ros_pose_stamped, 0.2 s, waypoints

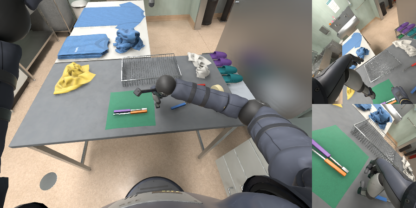R 521 -47 889, -12 -1 -99, 98 14 -12, 13, tips 18 27 106, 17 67 108, 6 44 74, -10 40 66, -21 39 59. L 610 -39 1310, 0 0 -100, -100 0 0, 96, tips 15 12 123, 21 -106 124, 4 -106 125, -13 -107 122, -28 -104 102. Base. Head -6 54. Camera 123 -7 1437, 58 -6 -81, -10 -99 0
right_pose: {position: {x: 0.5211, y: -0.0475, z: 0.8891}, orientation: {x: -0.656, y: -0.752, z: 0.043, w: 0.044}}
right_gripper: {position: 0.0134}
right_thumb: {thumb_x: 0.0177, thumb_y: 0.0269, thumb_z: 0.1062}
right_index: {index_x: 0.0172, index_y: 0.0667, index_z: 0.1079}
right_middle: {middle_x: 0.0065, middle_y: 0.0438, middle_z: 0.0744}
right_ring: {ring_x: -0.0098, ring_y: 0.0403, ring_z: 0.0660}
right_little: {little_x: -0.0210, little_y: 0.0394, little_z: 0.0593}
left_pose: {position: {x: 0.6097, y: -0.0386, z: 1.3099}, orientation: {x: 0.707, y: -0.707, z: 0.000, w: 0.001}}
left_gripper: {position: 0.0960}
left_thumb: {thumb_x: 0.0151, thumb_y: 0.0120, thumb_z: 0.1231}
left_index: {index_x: 0.0211, index_y: -0.1057, index_z: 0.1242}
left_middle: {middle_x: 0.0040, middle_y: -0.1062, middle_z: 0.1253}
left_ring: {ring_x: -0.0125, ring_y: -0.1069, ring_z: 0.1215}
left_little: {little_x: -0.0281, little_y: -0.1044, little_z: 0.1022}
base: {forward: 0.0000, left: 0.0000, turn_left: 0.000}
head: {pan: -0.102, tilt: 0.948}

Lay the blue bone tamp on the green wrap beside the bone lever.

right_pose: {position: {x: 0.5238, y: -0.1297, z: 0.8885}, orientation: {x: -0.628, y: -0.778, z: 0.023, w: 0.020}}
right_gripper: {position: 0.0132}
right_thumb: {thumb_x: 0.0177, thumb_y: 0.0270, thumb_z: 0.1062}
right_index: {index_x: 0.0171, index_y: 0.0667, index_z: 0.1080}
right_middle: {middle_x: 0.0057, middle_y: 0.0439, middle_z: 0.0744}
right_ring: {ring_x: -0.0098, ring_y: 0.0402, ring_z: 0.0657}
right_little: {little_x: -0.0216, little_y: 0.0394, little_z: 0.0583}
left_pose: {position: {x: 0.6097, y: -0.0387, z: 1.3100}, orientation: {x: 0.707, y: -0.707, z: 0.000, w: 0.000}}
base: {forward: 0.0000, left: 0.0000, turn_left: -0.001}
head: {pan: -0.105, tilt: 0.947}
